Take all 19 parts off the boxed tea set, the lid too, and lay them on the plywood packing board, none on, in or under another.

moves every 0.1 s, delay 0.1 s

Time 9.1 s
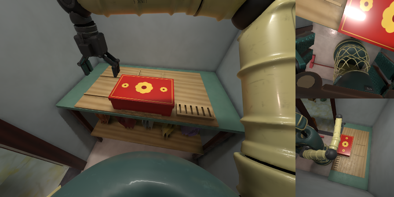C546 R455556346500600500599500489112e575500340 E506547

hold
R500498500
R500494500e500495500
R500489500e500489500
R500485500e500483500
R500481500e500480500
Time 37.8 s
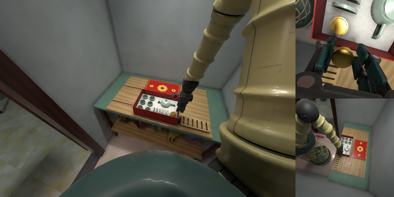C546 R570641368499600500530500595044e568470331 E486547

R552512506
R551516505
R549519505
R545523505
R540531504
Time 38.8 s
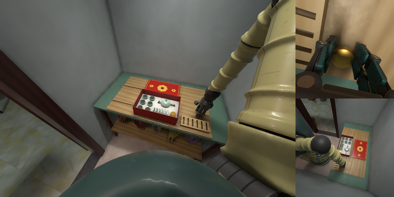C546 R610668372500600500530501595044e600493344 E486547

R500507500
R499502500
hold
hold
R499500500500500500514
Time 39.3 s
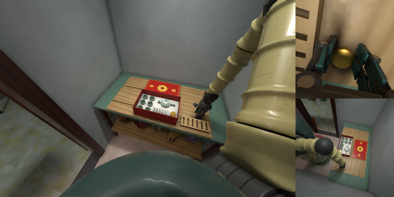C546 R611672372500600500530500595044e601497347 E486547

R499500500500500500512
hold
R499500499
R500492499
R500479499e494483489
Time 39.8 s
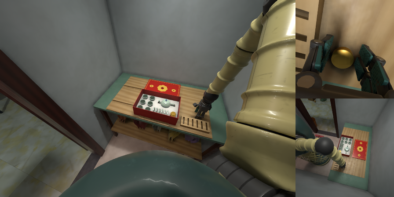C546 R611672372500600500530500595056e601497348 E486547

R494466498e487472482
R486458498500500500503e480465477
R477457497500500500503
R470461496500500500496
R463468494
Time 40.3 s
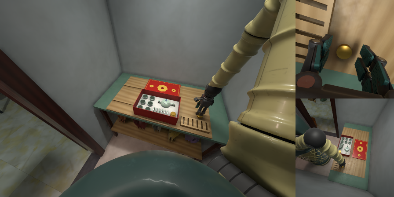C546 R603652371500600501530499595059e590478335 E486547

R458473494
R455478495499500500500
R453482494
R452486493
R451490493
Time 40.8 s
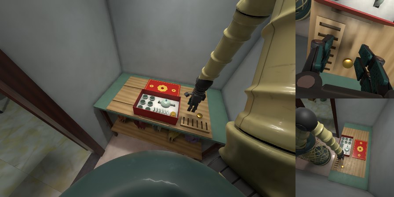C546 R582639368501600500531500595054e573468329 E486547

R451493493e463493494
R452495493e464495495
R460500494
R473506496
R486516498
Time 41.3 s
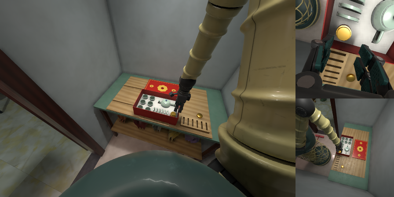C546 R556637364501600500530500595054e551465326 E486547

R494528500
R498534501
R500533501
R500526500
R500517499
